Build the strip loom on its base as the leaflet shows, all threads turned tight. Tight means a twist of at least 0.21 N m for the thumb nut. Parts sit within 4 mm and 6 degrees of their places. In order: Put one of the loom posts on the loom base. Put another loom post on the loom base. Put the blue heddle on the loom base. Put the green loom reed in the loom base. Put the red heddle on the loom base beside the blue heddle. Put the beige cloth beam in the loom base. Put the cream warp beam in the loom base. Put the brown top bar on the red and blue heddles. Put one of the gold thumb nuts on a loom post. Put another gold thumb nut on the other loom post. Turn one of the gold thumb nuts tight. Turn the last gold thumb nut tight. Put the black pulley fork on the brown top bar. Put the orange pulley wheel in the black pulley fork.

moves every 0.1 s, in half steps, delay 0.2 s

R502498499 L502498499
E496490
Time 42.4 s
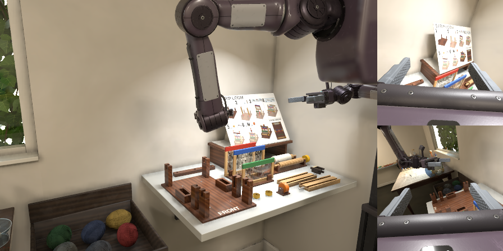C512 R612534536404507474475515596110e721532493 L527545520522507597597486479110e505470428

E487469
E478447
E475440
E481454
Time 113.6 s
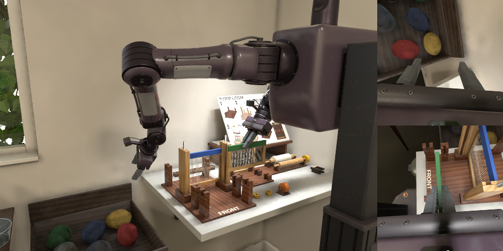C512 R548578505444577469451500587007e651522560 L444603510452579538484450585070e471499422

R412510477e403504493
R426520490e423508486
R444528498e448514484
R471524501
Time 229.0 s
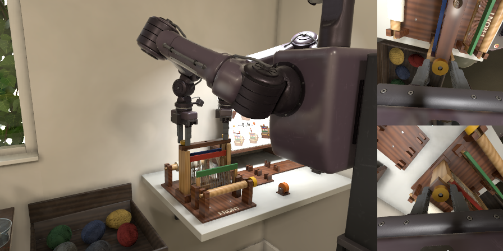C512 R539575533500600500513500401037e609479516 L495575508500600501584500445037e479484437

R503498499500392500500e489494491 L503498499500390500500
R503498497501392498500e492504499 L503498499500390500500e504498506
R503500499500390500500e493506501 L503498499500390500500
R503500499500390500500e494504499 L503498499500390500500e504498506
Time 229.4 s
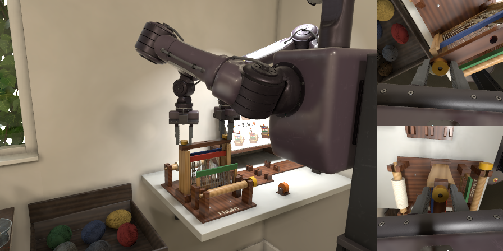C512 R539575533500600500583500444037e608476514 L495575508500600500597500526037e479485438

R503498499500390500500e494502498 L501500498500390500500
R502498496500390500500e494504499 L503498499500390500500e504500506
R501500498500390500500e494504499 L503498497500390500500e502500505
R503500499500390500500e495506502 L503498497502390501500e504498506
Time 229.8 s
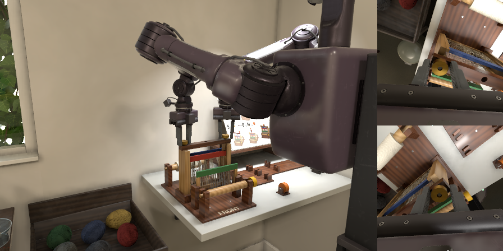C512 R539575533500600500599500514037e608476513 L495575508500600500554500584037e479485438

R503498499500390500500e496504500 L503500499500392500500e502502505
R503498499500390500500e496504500 L503498499500392500500e506500507
R503498499500390500500e496504500 L503498499500390500500e504504506
R503500499500392500500e496504500 L501498498500390500500e504500506
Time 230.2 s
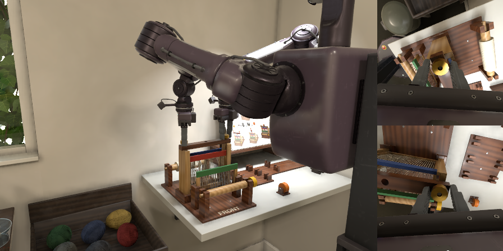C512 R538575533500600500545500589037e607476513 L495575508500600500463500593037e479485438

R503498499500392500500e494502499 L502498496500390500500e502504505
R503498497500390500500e496504500 L503498497500390500500e502506505
R503500497500390500500e496504500 L503500497500390500500e504504506
R503500499500390500500e494500498 L503498499500390500500e504502506
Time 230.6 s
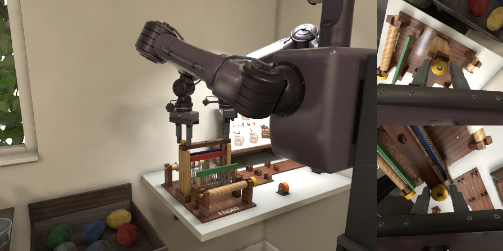C512 R539575533500600500464500593037e607476513 L495575508500600500406500534037e479485437

R503498499500398500500e494502499 L503498499500398500500e504500506
R503498499500438500500 L503498499500438500500
R503500499500480500500 L503498499500480500500
hold
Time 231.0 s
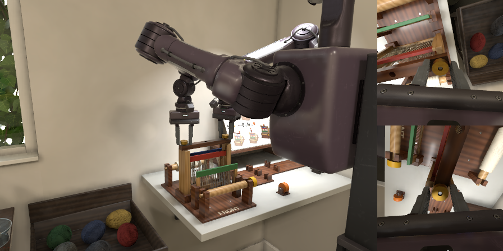C512 R539575533500600500414500551037e607475513 L495575508500600500405500468037e479485438

R503498499500500500500
hold
R503500499500500500492 L501498498500500500492
R503500497
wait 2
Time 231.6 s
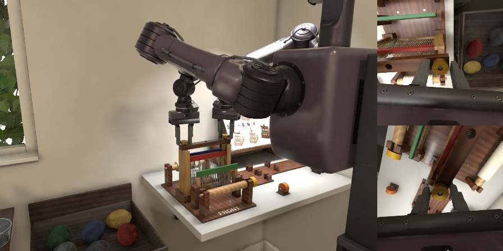C512 R538575533500600500412500548030e607475513 L495574508500600500406500465032e479485438

R503500499500500500492 L503498499502500501492
hold
R503498499500508500500 L503498499500508500500
R503498499500546500500 L503498499500548500500
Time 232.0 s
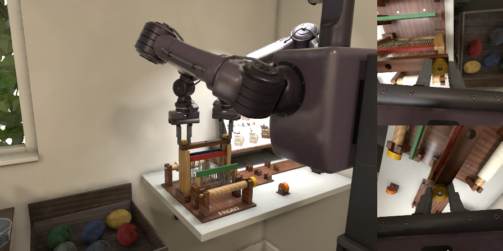C512 R538575533500600500412500548027e607475513 L495574508500600500406500465027e479485437

R503500499502586501492 L503498499500590500492e513482506
R503500499502602501500 L503500497500608500500
R503500499499604502500 L503500497500612500500e517478505
R503500499499606502500 L503500499500612500500
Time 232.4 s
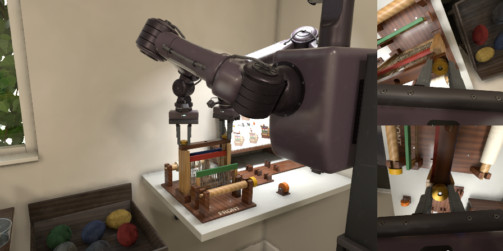C512 R538575533500600500449500586027e608479516 L495574508500600500402500521027e481482437

R503500499502606501500 L503500499500612500500e508496508
R502500501502606501500 L503500499499612502500e499508506
R502500501500606500500e497510503 L501500498500610500500
R503500499502606501500e493500497 L501500498500612500500e502504505
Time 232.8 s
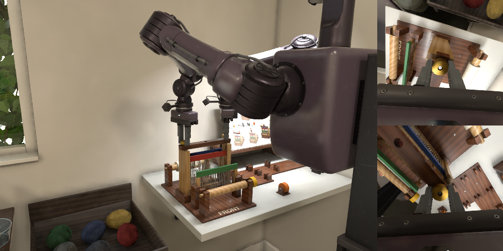C512 R539575533500600500537500593027e610485519 L495575508500600500462500593027e482479438

R503500499502606501500e494504499 L503500497501612503500
R502500501502606501500e494502499 L503500499502612501500e499506506
R502500501502606501500e492502499 L503500499500612500500
R503500499500606500500e494502498 L503500499500612500500e502502505
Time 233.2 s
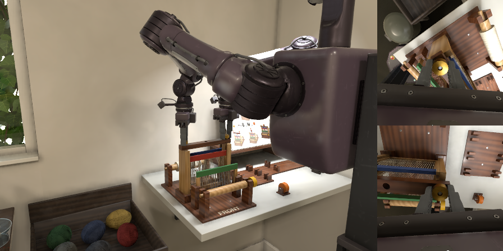C512 R539575533500600500589500546027e610485519 L495575508500600500536500593027e482479438

R503500499500606500500e494500498 L503500499502612501500e498510504
R503500499502606501500e494504499 L503500499502612501500e500506504
R504500500502606501500e496506500 L503500499500612500500e499506506
R504500502500606500500e497510503 L503500499500612500500
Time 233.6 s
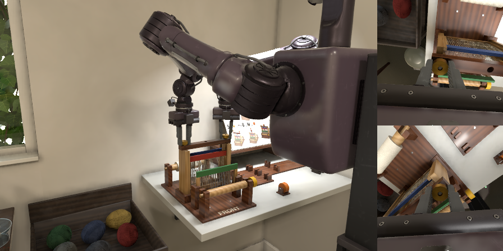C512 R538575533500600500591500458027e609485519 L495575508500600500597500523027e483479438

R504500502500606500500e496504500 L503500499500612500500e502504505
R504500500502608501500e496502498 L503500499502614501500e498510506
R503500499502602501500e496500498 L503500499502616501500e502504505
R501500498500564500492 L503500499500616500500e501504507
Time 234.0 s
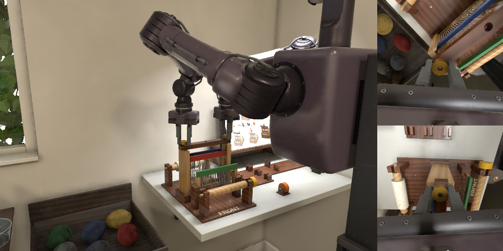C512 R539575533500600500533500406029e610485519 L495575508500600500582500442028e482479437

R501500498500524500492 L503498499500606500500
L503498499500566500500
hold
hold
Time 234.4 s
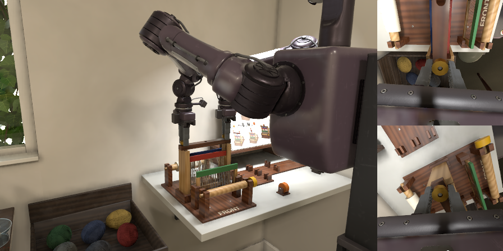C512 R539575533500600500515500401029e609485519 L495575508500600500535500406028e483478438

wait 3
R503500499502500501540 L503498499500502500514
R503500499502500501540
R503500499500502500540
R503500499500502500540
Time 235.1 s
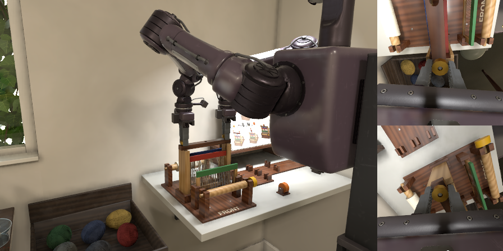C512 R539575533500600500515500401029e610485519 L495575508500600500534500406028e483478438

R501500498500500500534
hold
hold
hold
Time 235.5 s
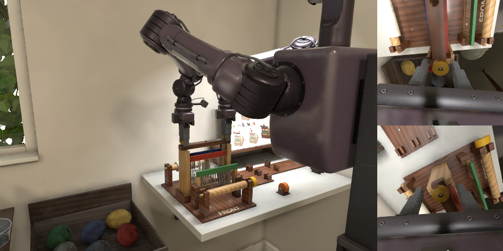C512 R538575533500600500514500401069e609485519 L495575508500600500533500406042e483478438

hold
hold
R503486499 L503486499
R503462497e500478489 L503464497
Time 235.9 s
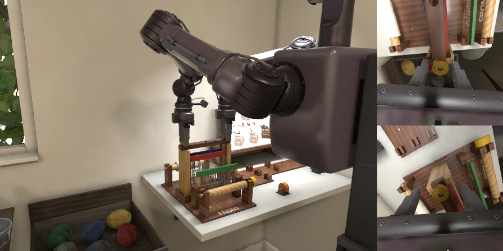C512 R538575533500600500515500401075e609485519 L495575508500600500533500406042e483478438

R502452501495502507500e512474492 L488458493504492502500
R499464506487504516500 L459470484508474501500
R499476513480508522500 L437498479513458499500
R499482517478512525500 L425530476517448496500e446544444
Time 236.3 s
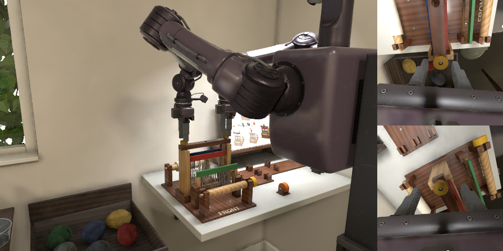C512 R538568533496600497514498401075e614481519 L492568507500600502538502408042e481476432

R502482520480514526500 L423550476518442493500e439570439
R507482525482516527500 L423556476521436492500e447572436
R514484528483520525500 L425558476522434490500
R522490534484522526500 L431558479523432488500
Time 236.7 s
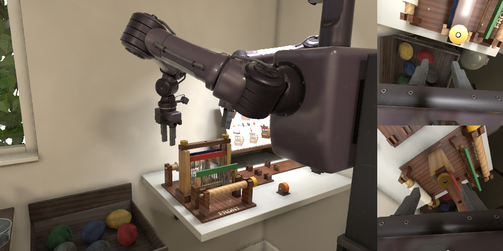C512 R538564538477596483506484401075e628487524 L475576503500599515573510432042e469488418

R532500538487524525500 L433558480522432484500
R540510543490528522500 L433558480523434482500
R549520547493530521500 L433560480524434480500
R561528550494530519500e582542492 L433560480524436475500
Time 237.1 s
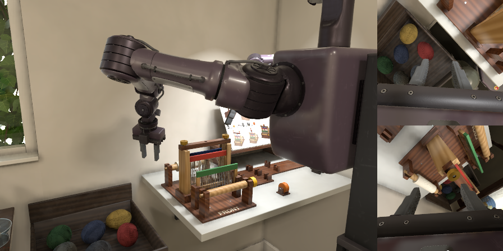C512 R543563546456587479493473404075e645495527 L459589498499595531598508480042e463501403

R572538551497530516500e579536484 L431560479523440473500
R577544549499530513500 L431560479523442473500
R583548545500528509500 L431562479523446473500
R585548541504526506500 L433562480521452472500
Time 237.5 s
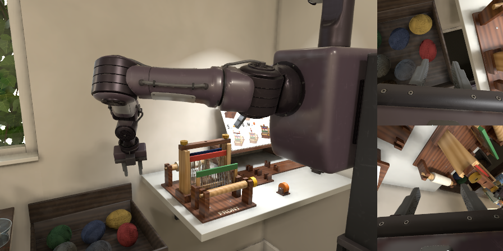C512 R557570558441580489474468409075e664504523 L443603493498589546595488528042e462511393

R584550537505524504500 L441556481517462475500
R588552534506522502500 L453544484512472481500
R589552530506522501500 L469528491507484490500
R592550529506522501500 L488510497503494497500
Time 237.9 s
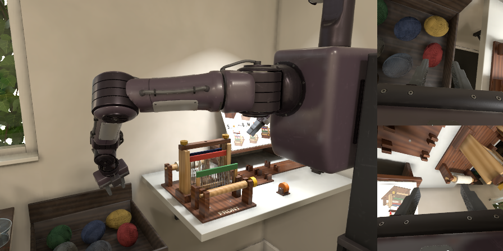C512 R576582567436577503458468415075e679511516 L428617489497582557576464555042e463518393

R593548527506520501500
R594548523507518499500
R595548522508518497500 L503498499500500500500
R595546522509518495500 L501498498
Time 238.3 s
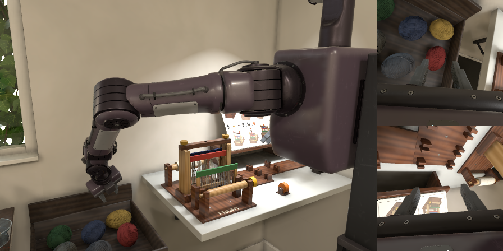C512 R596593573438576517445472421075e689515507 L426619488497580559572461557042e463519394

R596544520509516495500
R599542517509516495500
R600538515509516493500
R600536515509514493500
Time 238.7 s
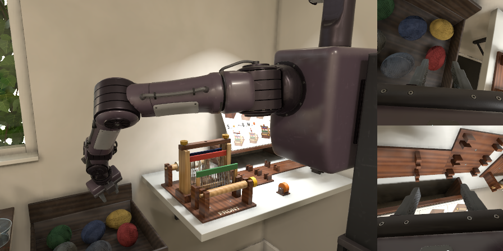C512 R617603578443577529434479427075e695516499 L426619488497581559572461557042e463519394

R601534513509514493500
R602532511510514491500
R604528510511512490500
R604526510511512490500
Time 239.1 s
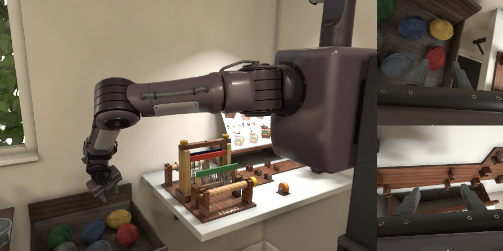C512 R640612582451577541426488434075e699516494 L426619488497581559572461557042e463519394

R591520507510512491500
R570516504509508493500e506504492
R544514504506504496500e500506500 Le500498509
R517514501e493504510
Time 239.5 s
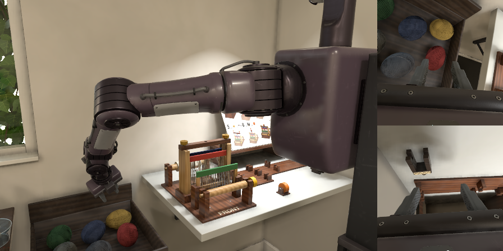C512 R661617584461577551420499440075e701515490 L426619488497581559572461557042e463520394

R500510500e493502512
Re496502509
hold
hold
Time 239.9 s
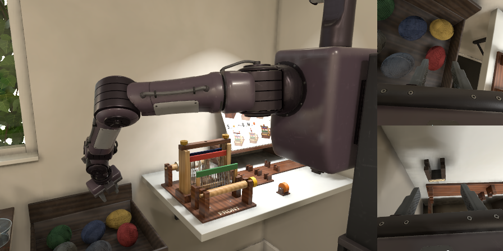C512 R665621585462576552419500441075e700516492 L426619488497581559572461558042e462519394

R501498498
hold
hold
R498498499 L498500499
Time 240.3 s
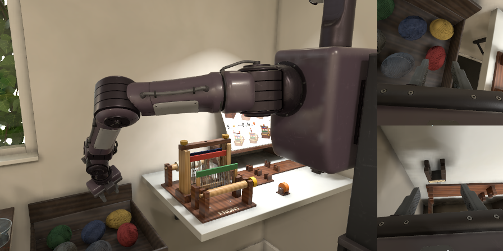C512 R665620585462576552419500441075e700516492 L426619488497581559572461557042e462519394

hold
hold
hold
R492514499
R487532499
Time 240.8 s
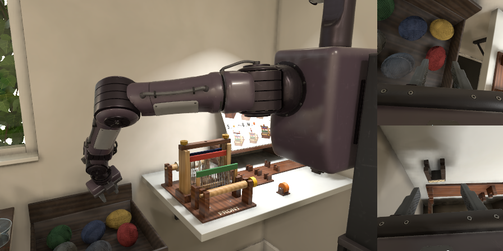C512 R665620585462576552419500441075e700516492 L425619488497581559572461557042e462519394

R490540498 L501498498
R498540499
R501532498
R502522496
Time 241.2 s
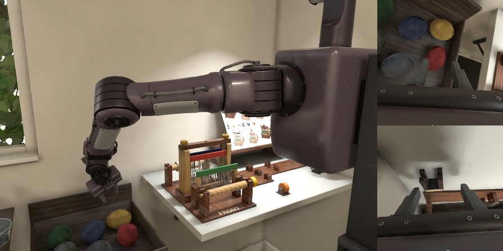C512 R663630585462576552419500441075e697519497 L425619488497581559572461557042e462519394

R499510497
R499502497
hold
hold
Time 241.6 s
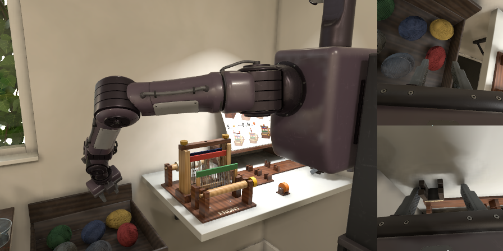C512 R663632585462576552419500441075e695520499 L425619488497581559572461557042e462519394

R501498498500500500492
hold
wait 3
R501498498500500500492
hold
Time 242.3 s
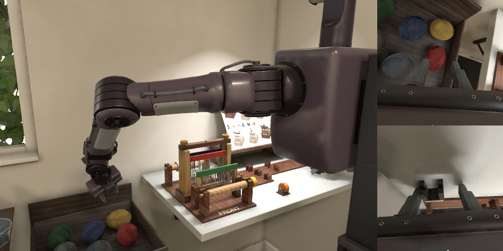C512 R663632585462576552419500441067e695520499 L425619488497581559572461557042e462519394

R501498498500500500492
hold
R498498499500500500492
hold
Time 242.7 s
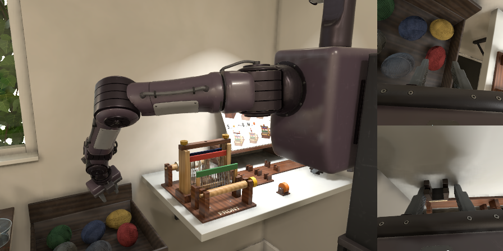C512 R663632585462576552419500441051e695520499 L425619488497581559572461557042e462519394

R501498498500500500492
R501498498
R501498498500500500492
hold
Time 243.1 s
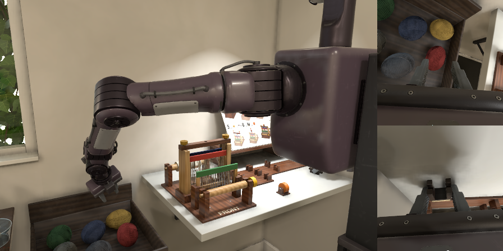C512 R663632585462577552419500441040e695520499 L425619488497581559572461557042e462519394

hold
R499486497
R497464497
R483440493504494495500
R464424487509484489500
R448416480513476484500
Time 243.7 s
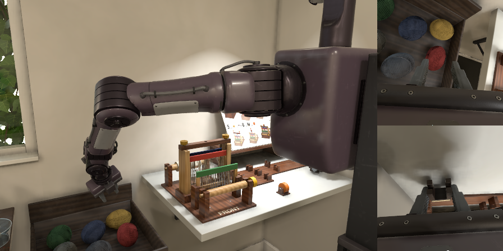C512 R662627585462577552420501441039e698517495 L425619488497581559572461557042e462519394

R440416478517472481500
R434416476518470479500
R432418475518468479500
R431422474518466477500
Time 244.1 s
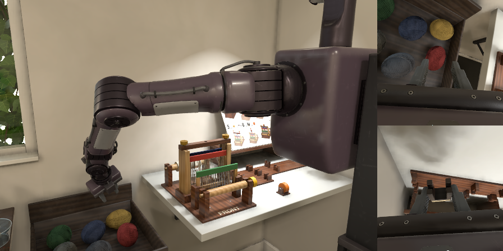C512 R650609581462575554433518428039e704513485 L425619488497581559572461557042e462519394

R428426471520466474500e507502490
R424430469523464473500e502504496
R424430469523462473500e498504506
R420434468523462473500
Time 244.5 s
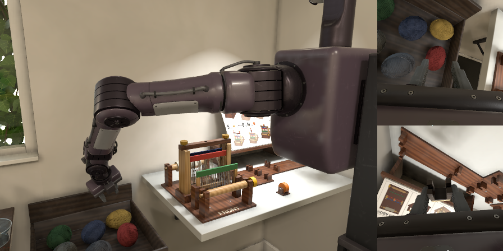C512 R634592574463574555459540418039e705513481 L425619488497581559572461557042e462519394

R418438467523462471500
R417442464524460469500
R416444463524460469500
R414446463524460469500
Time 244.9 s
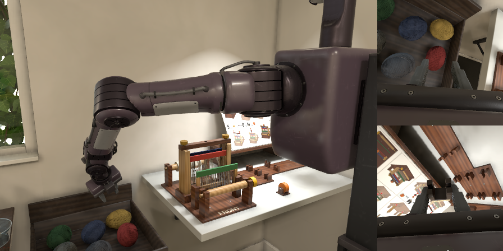C512 R616578567462573557496561421039e703513486 L425619488497581559572461557042e462519394

R412450462525460467500
R412454462526460465500
R411458459526460465500e427490588
R409460458525460467500e414480587
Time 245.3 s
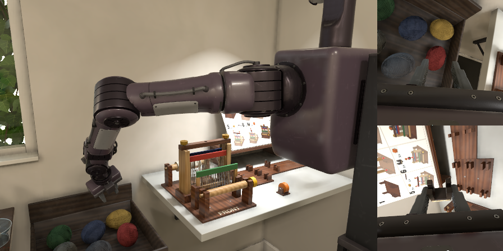C512 R597566559462571560535571439039e694513501 L425619488497581559572461557042e462519394

R409462458525460467500
R410466457523462466500
R406468455523464466500e371446566
R406472455525464467500e367418545
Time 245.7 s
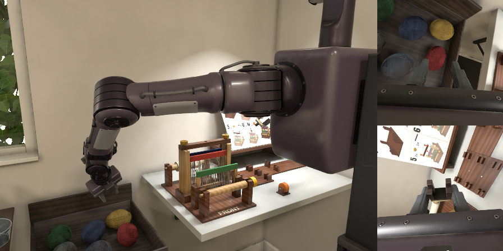C512 R576558550462569561569566469039e673508519 L425619488497581559572461557042e462519394

R407476453523464466500e369406522
R405482452522464468500e366404498
R405486452522466468500e365404479
R406490451522468470500e368410458
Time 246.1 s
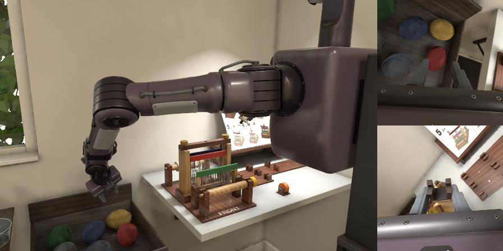C512 R554552541462567563588548502039e643488525 L425620488497581559572461557042e462519394

R408498451519470471500e373422441
R409506454518472473500e377440432
R409516454517472475500e383472438
R420534459517474477500e398506454
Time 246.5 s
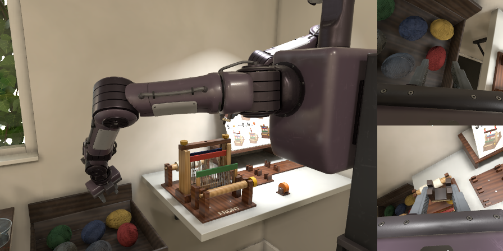C512 R533551531463566565593523529039e614470512 L425619488497581559572461557042e462519394

R442550468513478480500
R464548478510484487500
R485532489505492493500
R498518495
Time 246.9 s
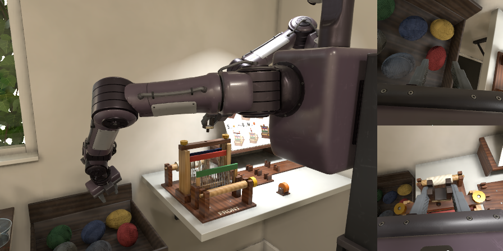C512 R516560523462565566588503547039e596473504 L425620488497581559572461557042e462519394

R503512497
R504510500500500500500
R503504499
hold
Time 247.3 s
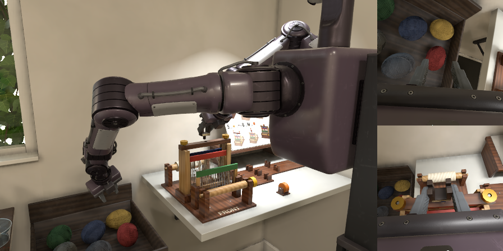C512 R515564522462565566587501549039e594475504 L425619488497580559572461557042e462519394

hold
hold
hold
R504498500
R507498499
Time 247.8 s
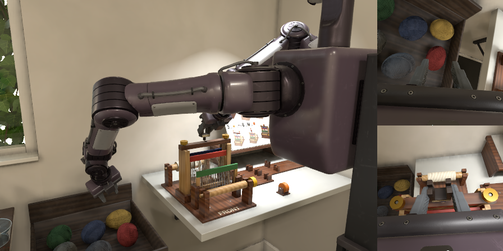C512 R515565522462565566587500549039e593475504 L425619488497581559572461557042e462519394

hold
hold
hold
R506502496
R508504492502500501500
